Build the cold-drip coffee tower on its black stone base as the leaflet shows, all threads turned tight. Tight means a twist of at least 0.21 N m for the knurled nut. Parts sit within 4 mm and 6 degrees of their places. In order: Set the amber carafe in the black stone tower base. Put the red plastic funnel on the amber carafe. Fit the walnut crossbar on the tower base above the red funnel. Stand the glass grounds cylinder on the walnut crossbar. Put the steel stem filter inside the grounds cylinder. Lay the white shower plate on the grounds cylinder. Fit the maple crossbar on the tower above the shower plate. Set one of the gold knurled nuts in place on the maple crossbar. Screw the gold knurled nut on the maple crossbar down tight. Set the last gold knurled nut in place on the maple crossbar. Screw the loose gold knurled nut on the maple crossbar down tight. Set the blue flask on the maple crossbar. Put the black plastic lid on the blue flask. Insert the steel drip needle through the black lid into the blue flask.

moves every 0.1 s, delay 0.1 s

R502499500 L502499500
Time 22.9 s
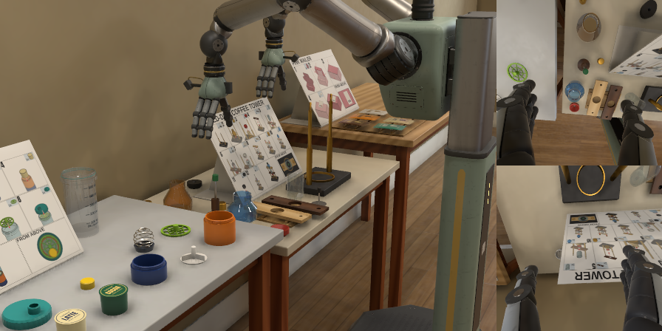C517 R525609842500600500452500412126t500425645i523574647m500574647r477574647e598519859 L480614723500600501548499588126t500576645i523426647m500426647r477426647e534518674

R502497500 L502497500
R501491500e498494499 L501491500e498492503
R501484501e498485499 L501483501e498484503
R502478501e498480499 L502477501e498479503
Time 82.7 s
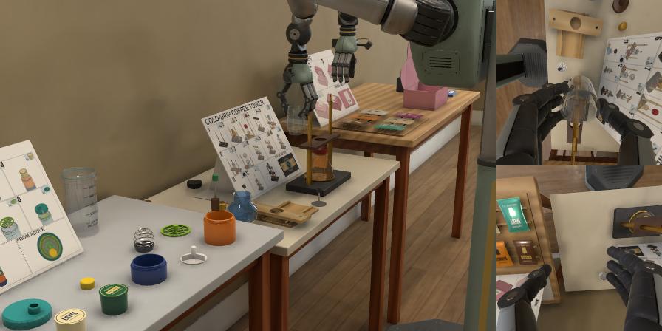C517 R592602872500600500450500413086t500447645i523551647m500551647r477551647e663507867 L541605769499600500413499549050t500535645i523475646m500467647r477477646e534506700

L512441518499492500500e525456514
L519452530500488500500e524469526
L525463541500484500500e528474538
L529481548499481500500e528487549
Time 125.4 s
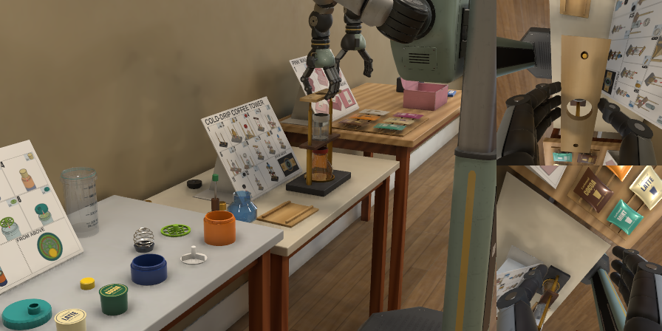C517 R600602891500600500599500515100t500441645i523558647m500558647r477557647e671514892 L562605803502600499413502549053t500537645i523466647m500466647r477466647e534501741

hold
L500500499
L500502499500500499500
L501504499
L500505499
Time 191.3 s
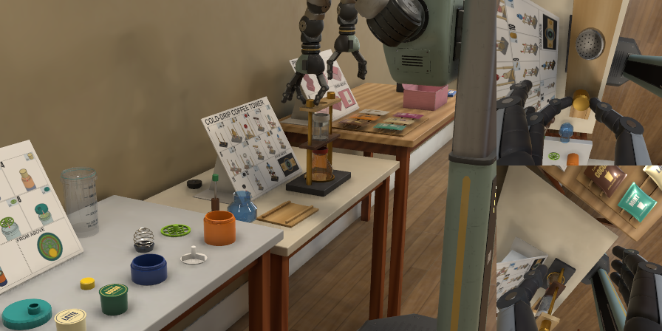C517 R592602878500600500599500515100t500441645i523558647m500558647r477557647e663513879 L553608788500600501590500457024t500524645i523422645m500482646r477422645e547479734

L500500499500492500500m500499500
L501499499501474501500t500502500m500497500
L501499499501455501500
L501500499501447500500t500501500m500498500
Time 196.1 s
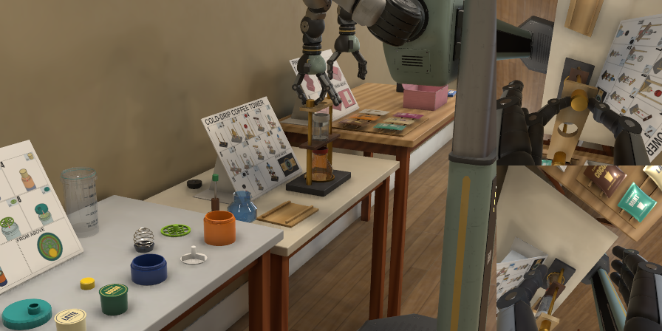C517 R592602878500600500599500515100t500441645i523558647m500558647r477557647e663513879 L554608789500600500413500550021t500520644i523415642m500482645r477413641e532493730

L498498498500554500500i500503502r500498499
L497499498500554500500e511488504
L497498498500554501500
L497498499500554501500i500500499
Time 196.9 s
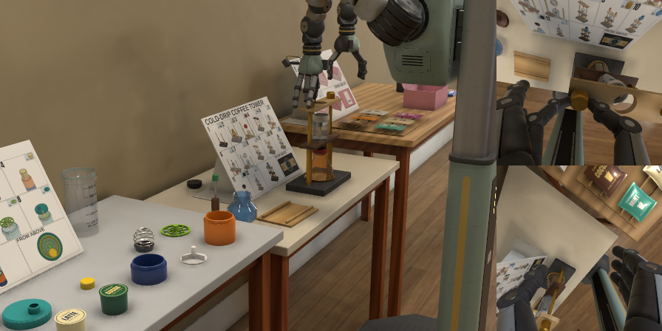C517 R592602878500600500599500515100t500441645i523558647m500558647r477557647e663513879 L554608788500600500558500581020t500520644i523419643m500482645r477411640e542483733

L498498501500554501500e506497503
L498498501500554501500
L498498501500554500500e503499502
L499498501500554500500e501500501
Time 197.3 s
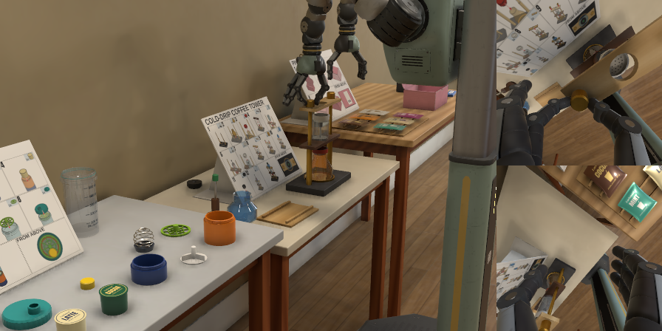C517 R592602878500600500599500515100t500441645i523558647m500558647r477557647e663513879 L553608788500600500599500512020t500520644i523422645m500482645r477411640e544482734

L499498502500551500500
L499498502500531500500
L500498502501511500500
L500498501
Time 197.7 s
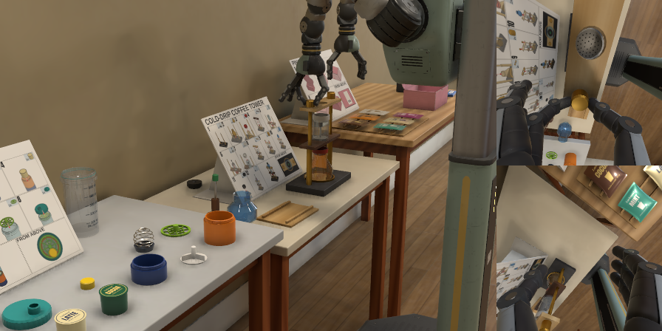C517 R592602878500600500599500515100t500441645i523558647m500558647r477557647e663513879 L553608788500600500589500455020t500521644i523422645m500483645r477411640e546481734

hold
L500499499500500500500
hold
hold
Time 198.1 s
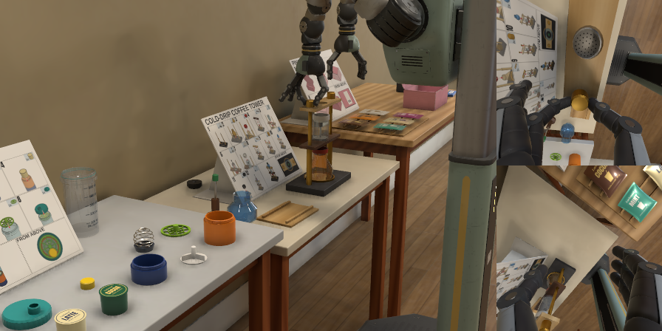C517 R592602878500600500599500515100t500441645i523558647m500558647r477557647e663513879 L553608788500600500589500454020t500521644i523422645m500483645r477411640e545481734

hold
L500499498500500500500
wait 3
Lt500479491m500531484
L500499500501498500500t500490497m500516494
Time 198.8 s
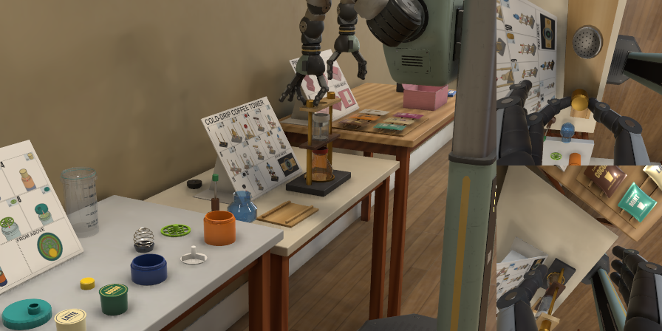C517 R592602878500600500599500515100t500441645i523558647m500558647r477557647e663513879 L553608788500600500589500454020t500521644i523422645m500483645r477411640e545481734

L500498502501497500500t500501500m500501500
L500498502501497501500m500499500
L501499501501497501500
L501499501500497500500t500499499m500499499
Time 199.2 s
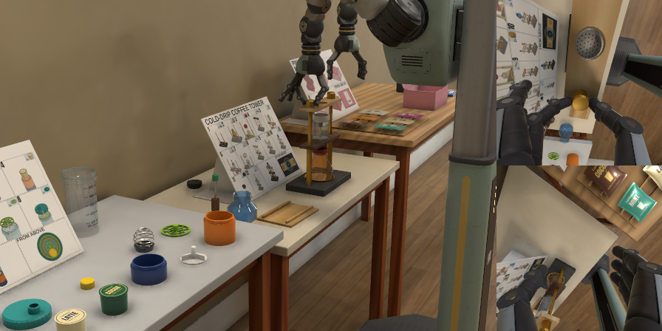C517 R592602878500600500599500515100t500441645i523558647m500558647r477557647e663513879 L553608788499600500590501457025t500524645i523422645m500481646r477411640e545481734

L501499500500493500500t500500499m500499500
L501499500501474500500t500501499m500498500
L500499499501455500500
L500500499501446500500
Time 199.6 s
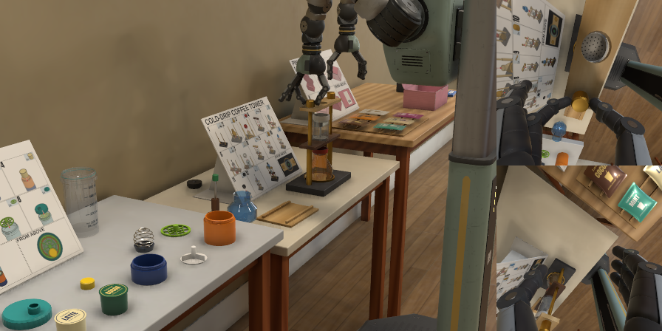C517 R592602878500600500599500515100t500441645i523558647m500558647r477557647e663513879 L553608789500600500599500485027t500524644i523422645m500480646r477411640e542483733

L501500499501445500500e489511498
L502499499501445500500i500498499r500499499
L501499499501445501500t500500501i500488494m500498501r500493495
L501500499501444501500i500483491r500492494
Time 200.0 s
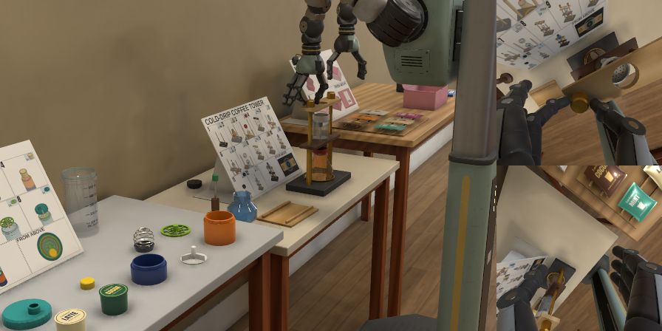C517 R592602878500600500599500515100t500441645i523558647m500558647r477557647e663514879 L553608789500600501578500563029t500525644i523421644m500478646r477411640e537488731

L501500499501446500500m500498500r500492494e490512499
L500499498501446500500m500499500
L501499498500445500500i500498498
L501499499500445500500t500501500i500496497r500496497
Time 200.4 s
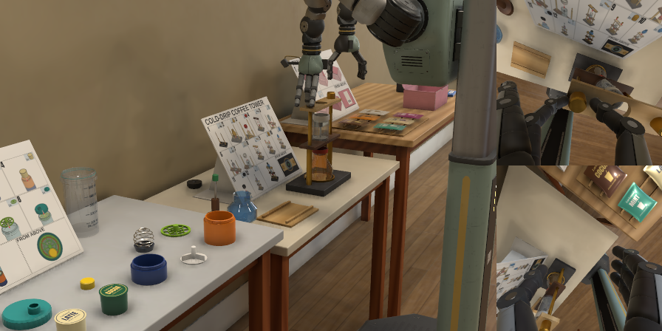C517 R592602878500600500599500515100t500441645i523558647m500558647r477557647e663514879 L553608789500600501505499600031t500525645i523405636m500476646r477404635e532493730

L501500499501445500500i500498498r500496497e492511500
L501500498501444501500i500495496r500496497
L501499498501444501500i500498498
L500500498501445500500i500499499
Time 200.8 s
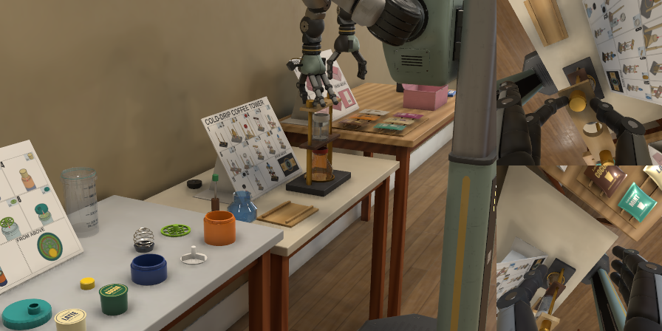C517 R592602878500600500599500515100t500441645i523558647m500558647r477557647e663513879 L553608789500600500429499570032t500526645i523405635m500476646r477400632e528498729

L500499499501445500500i500498498r500498498e494512500
L501499499500445500500i500496496m500499500r500498498
L501500499500445500500
L501500499501446501500e495511500
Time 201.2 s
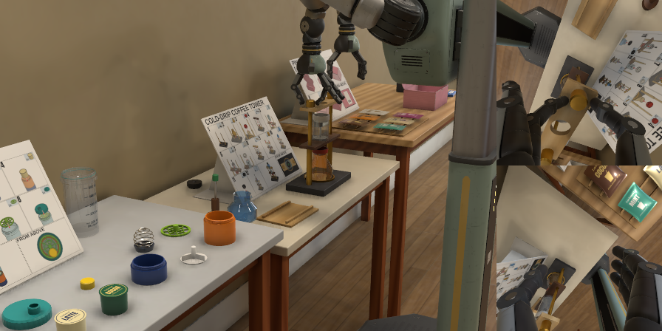C517 R592602878500600500599500515100t500441645i523558647m500558647r477557647e663513879 L553608789500600500400500494032t500526645i523407637m500476647r477399630e525504728

L500499498501445501500i500494495r500499499
L500499498501445500500
L501500498501445500500i500495496e495511500
L501500498501445500500e501500502
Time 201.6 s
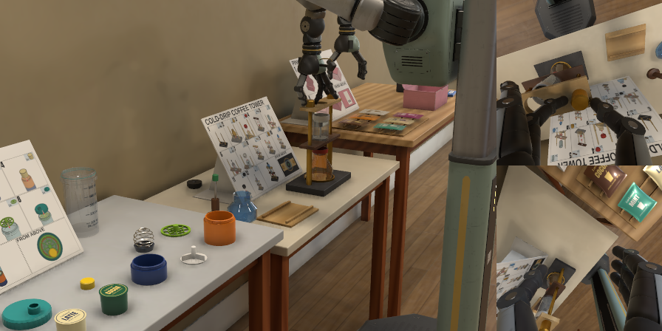C517 R592602878500600500599500515100t500441645i523558647m500558647r477557647e663514879 L553608789500600501438500421033t500526645i523405635m500475647r477398629e522509727

L501499499501446501500i500496497e502497502
L501499499500445501500i500496497
L501499499501449500500i500496497e496509500
L500499498501468500500i500496496
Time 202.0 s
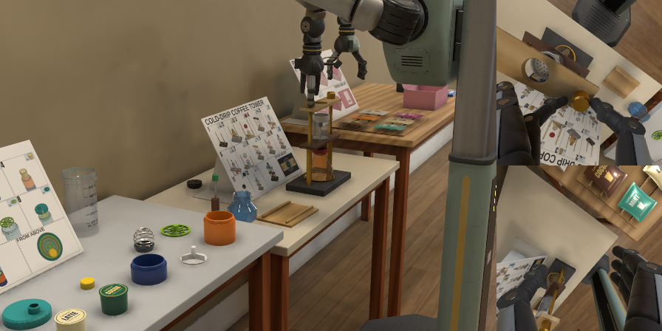C517 R593602878500600500599500515100t500441645i523558647m500558647r477557647e663513879 L554608789500600500516500401033t500526645i523402633m500475647r477397629e522510728

L500499498500488500500
Li500497497
hold
Lt500499500m500502500
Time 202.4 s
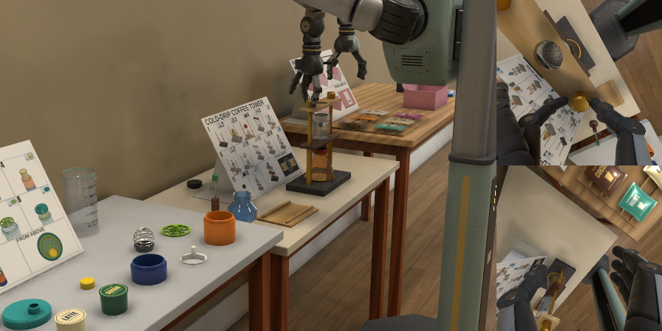C517 R592602878500600500599500515100t500441645i523558647m500558647r477557647e663513879 L553608789500600500535500406033t500526645i523398630m500475647r477397629e522510728

L500500498501503500500t500496500m500505500
L500500498501505500500
L500499498500507500500t500496500m500505500
L500499499500513500500i500501501m500504499r500501501
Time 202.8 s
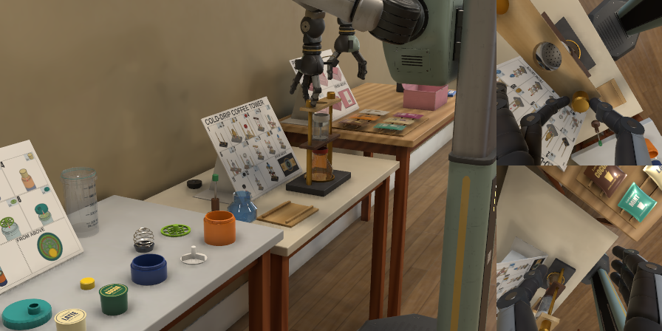C517 R592602878500600500599500515100t500441645i523558647m500558647r477557647e663513879 L553608789500600501530501405027t500524645i523398629m500479647r477397629e522510727

L500500499499530500500t500490497i500504504m500514495r500504504
L500500499499546500500t500482493i500506505m500526488r500506505e505490502
L500499499500553500500t500476489i500506505m500532482r500506505
L500499499500554499500i500506505m500531483r500506505
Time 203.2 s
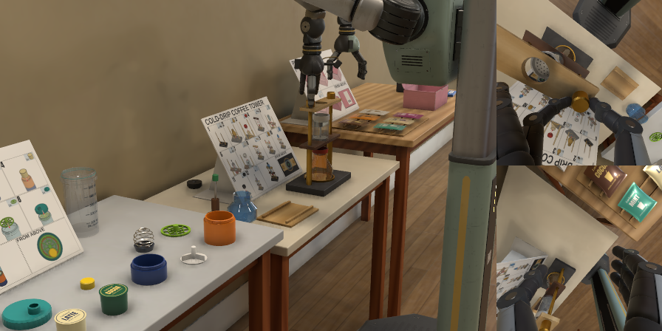C517 R592602878500600500599500515100t500441645i523558647m500558647r477557647e663514879 L553608789500600500479500402021t500522645i523402633m500483645r477402633e523506728

L500499499499555499500t500475489i500506505m500532483r500506505e506488502
L499498499499555500500i500507505r500507505
L499498499500554500500m500533483
L499498500500554500500m500533482e508488503
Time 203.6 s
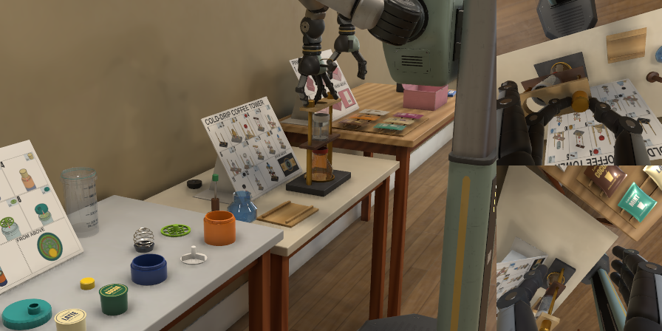C517 R592602878500600500599500515100t500441645i523558647m500558647r477557647e663513879 L554608789500600500413500450021t500521644i523409639m500483645r477409638e526502728

L499498500500555500500i500504503r500504503
L499498500500555500500t500477490i500505503m500533483r500505503
L499498500500555500500e510487504
L499498501500555500500t500478491i500501500m500532484r500501500
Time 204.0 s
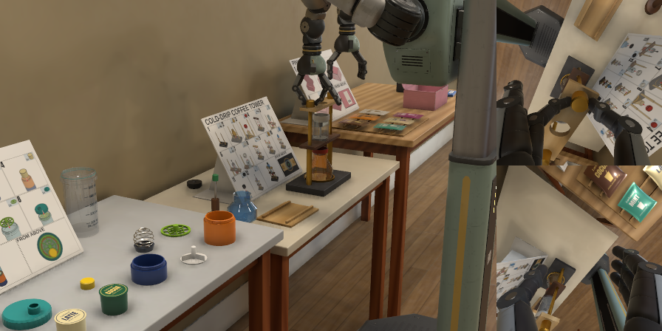C517 R592602878500600500599500515100t500441645i523558647m500558647r477557647e663513879 L554608789500600500405500531021t500521644i523414642m500482646r477414642e529496729

L499498501500554500500t500479491i500501500m500532484r500501500
L499498501500554500500t500480492i500502501m500531485r500502501e511488504
L500499501500554500500t500481492i500504502m500530485r500504502
L500498501500555500500t500483493i500504502m500529486r500504502
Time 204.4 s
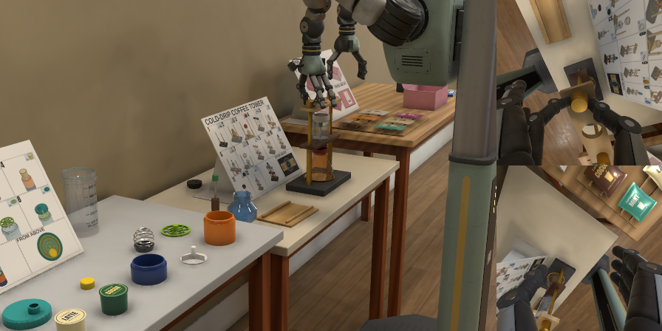C517 R592602878500600500599500515100t500441645i523558647m500558647r477557647e663514879 L553608789500600500459501591021t500520644i523416643m500482646r477416643e534491731

L500498501501555500500m500528487e512487504
L500499500501554500500t500484494i500503501m500527487r500503501
L500498500500555500500
L500498501500555500500e513490505
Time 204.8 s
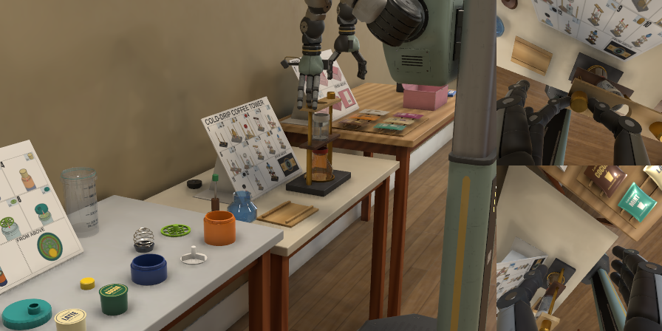C517 R592602878500600500599500515100t500441645i523558647m500558647r477557647e663513879 L554609789500600500539500592021t500520644i523420644m500482646r477420644e539486732

L500499501500555499500i500502501r500502501
L500498500500555499500t500484494m500526488e514490505
L500498501500554500500e508494503
L500498501500554500500m500526488
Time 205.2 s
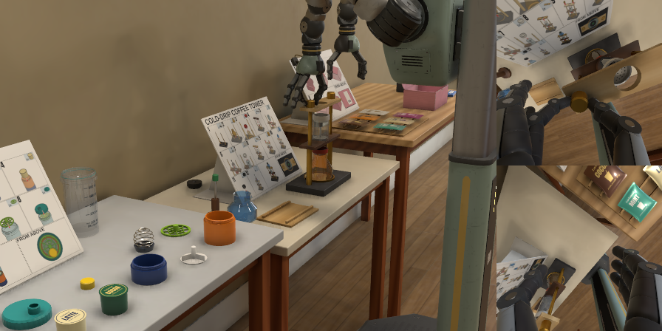C517 R592602878500600500599500515100t500441645i523558647m500558647r477557647e663513879 L553608789500600500595500532021t500521644i523422645m500482646r477422645e544482734

L500499500500555499500t500484494
L500499500500551499500
L500498500500531500500
Lt500484494m500524489
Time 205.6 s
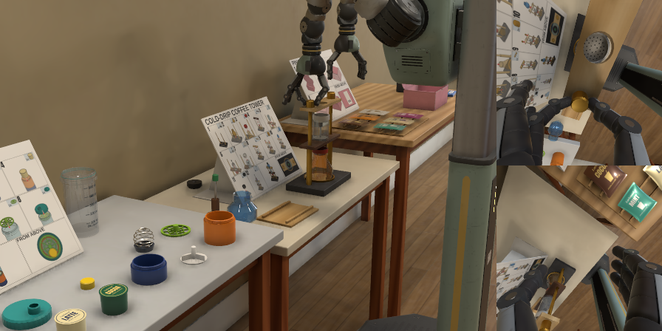C517 R592602878500600500599500515100t500441645i523558647m500558647r477557647e663513879 L554609789500600500591500458021t500521645i523423645m500482646r477423645e548480735

L500498500501501500500
hold
Lt500488496m500518493
L500499500500499500500t500496499m500506498
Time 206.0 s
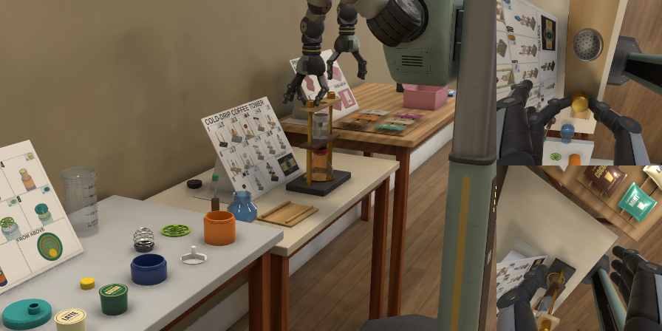C517 R592602878500600500599500515100t500441645i523558647m500558647r477557647e663513879 L553609789500600500589500454021t500521645i523423645m500482646r477423645e548480735

L500499500500498500500t500501500m500499500
L500498500500497500500
L500499500501497500500m500499500
L500499499501496500500t500500499m500499500
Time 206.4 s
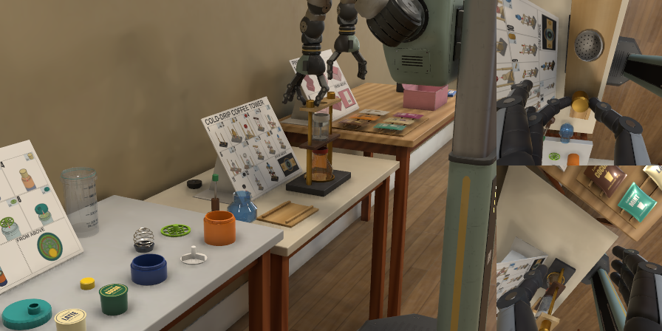C517 R592602878500600500599500515100t500441645i523558647m500558647r477557647e663513879 L553608789500600500590500456025t500524645i523423645m500481646r477423645e547480735

L500499498500492500500t500502500m500497500
L500500498500475500500t500502499
L501500499501457500500t500502500
L501500498501449500500
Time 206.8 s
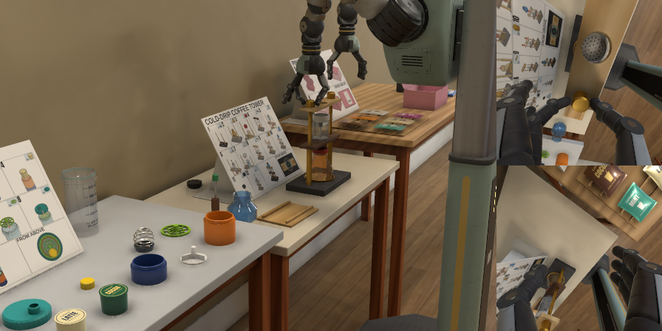C517 R592602878500600500599500515100t500441645i523558647m500558647r477557647e663513879 L553608789500600500599500483029t500526645i523423645m500479646r477423645e544482734

L500499498500448500500t500501500i500491495m500498500r500491495
L501499498500447500500t500499500i500485492r500485491
L501499499501447500500t500499500i500483490m500498500r500480488e489511498
L501500499501447501500t500499500i500485490r500484489
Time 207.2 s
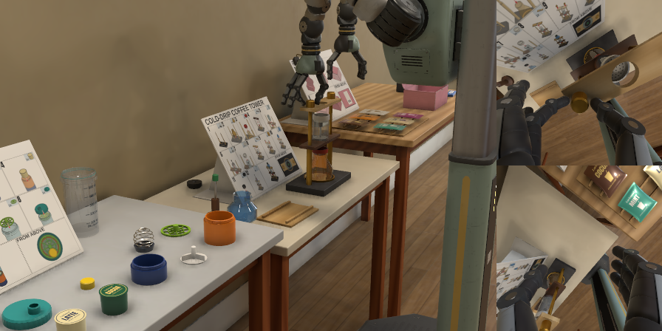C517 R592602878500600500599500515100t500441645i523558647m500558647r477557647e663513879 L553608789501600500581499559032t500526645i523413640m500477646r477413640e538487731

L501500499500447501500t500501500i500488491r500489492
L501500498500447500500t500501500r500494495
L500499498501447500500i500495496r500496497e490511497
L501499498501447500500
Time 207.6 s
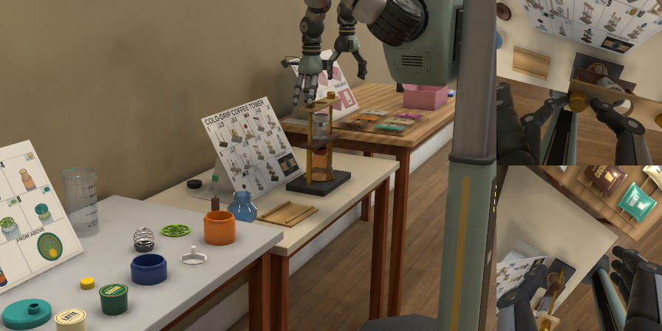C517 R592602878500600500599500515100t500441645i523558647m500558647r477557647e663513879 L553608789501600500513500599032t500526645i523399630m500476646r477399631e533492730

L501499499501448500500r500499499
L501500499500447500500
L501500499500447500500e494511501
L501499499500447501500r500498498
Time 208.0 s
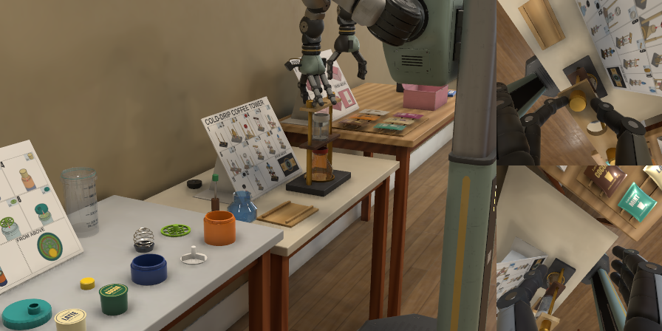C517 R592602878500600500599500515100t500441645i523558647m500558647r477557647e663513879 L553608789501600501438500578033t500526645i523397629m500476646r477399631e529497729

L500499498500447501500
L500499498501448500500
L500500498501448500500e494511499
L501500498500447500500
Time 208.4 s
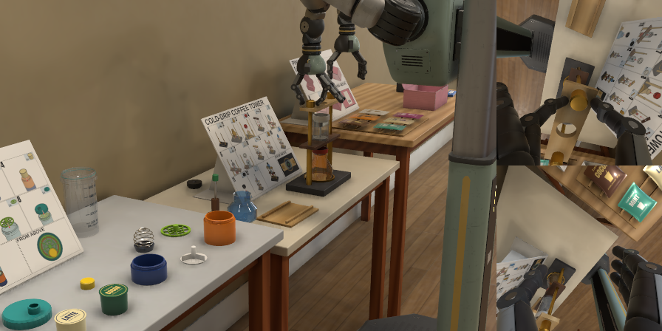C517 R592602878500600500599500515100t500441645i523558647m500558647r477557647e663513879 L553608789500600501400500509033t500526645i523397629m500476646r477399631e526502728

L501499499500447500500
L501499499501448501500e495511500
L501499499501448501500
L501500498500448500500
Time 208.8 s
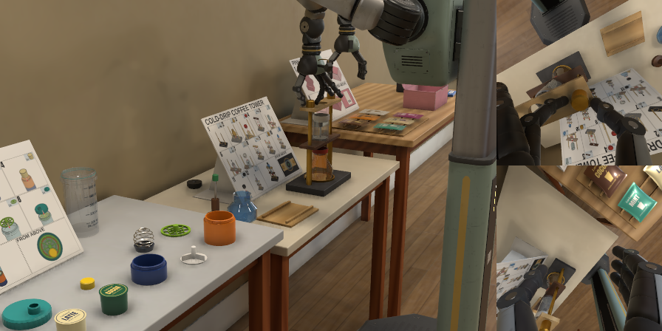C517 R592602878500600500599500515100t500441645i523558647m500558647r477557647e663514879 L553608789500600501425500434033t500526645i523397629m500476646r477399631e523507727

L500500498500451500500e496509500
L500500498500469500500
L501499499
hold
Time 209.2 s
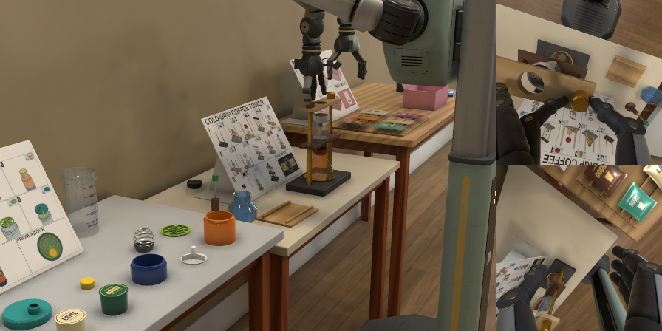C517 R592602878500600500599500515100t500441645i523558647m500558647r477557647e663514879 L553608789500600500473500404033t500526645i523397629m500476646r477399631e522509727

L501499499501500500500
hold
L500499498
hold
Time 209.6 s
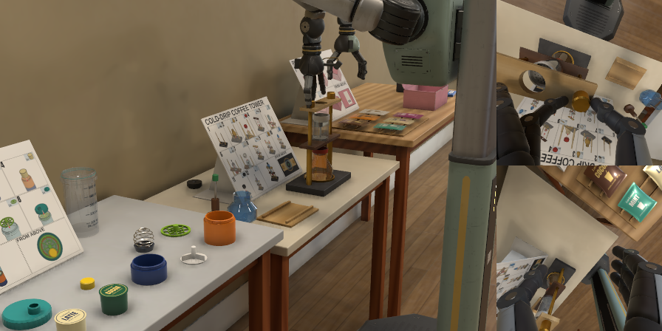C517 R592602878500600500599500515100t500441645i523558647m500558647r477557647e663514879 L553608789501600501473501404033t500526645i523397629m500476646r477399631e522509727

hold
L501499499500502500500t500497500m500503500r500498498
L501499499500504500500t500493500m500504500
L500500498500508500500m500504500
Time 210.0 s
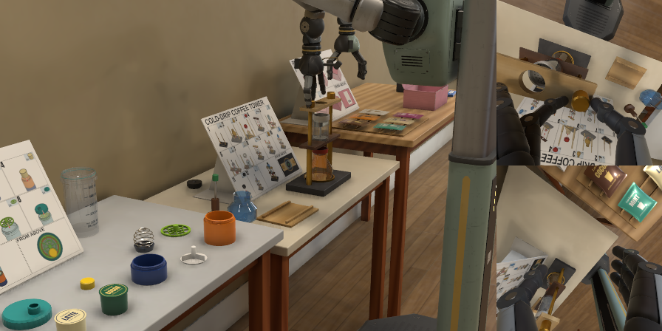C517 R592602878500600500599500515100t500441645i523558647m500558647r477557647e663514879 L553608789501600501471501404031t500526645i523397629m500477646r477399631e522509727

L500500498500513500500t500501500m500504500
L500499499499529500500t500502500m500504500
L501499500499545500500m500504500e506490505
L501500499499551500500t500494498m500506498r500498498
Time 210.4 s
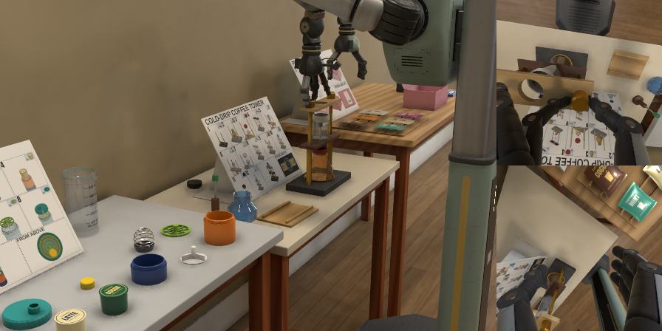C517 R592602878500600500599500515100t500441645i523558647m500558647r477557647e663513879 L553608789500600500440500420026t500525645i523397629m500481647r477400632e523507728

L501500498499553500500t500484495i500503502m500519492r500501500
L500499497499554500500t500475491i500506505m500531484r500503503e507488502
L500499498500553499500t500475489i500506505m500534481r500505504
L500499498500552499500i500506505m500535481r500505504e507488502
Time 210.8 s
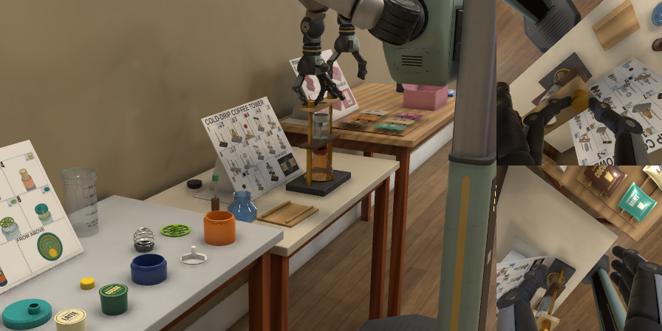C517 R592602878500600500599500515100t500441645i523558647m500558647r477557647e663514879 L553609789500600500401500487021t500521644i523401632m500482646r477404635e526502729

L500499498499554500500t500476490i500506505r500506504
L499499498499554500500i500507505r500505504
L499498499500553499500t500477490i500507505
L499498499500553499500i500504503r500504503e509488502
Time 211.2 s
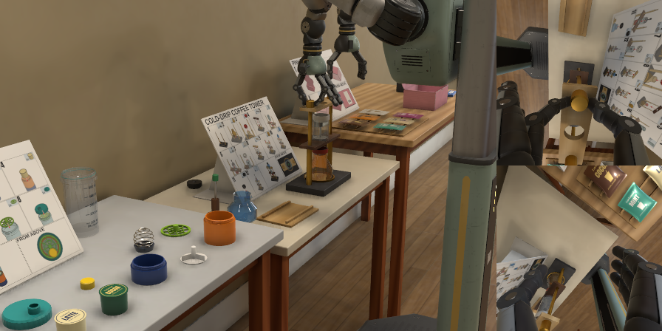C517 R593602878500600500599500515100t500441645i523558647m500558647r477557647e663513879 L554609789500600499423500563020t500520644i523408638m500482646r477410639e529497730

L499499499500553500500i500504502r500503502
L499499499500553500500i500502501r500501501
L498498500500554500500e511488504
L498498500500553500500i500503502
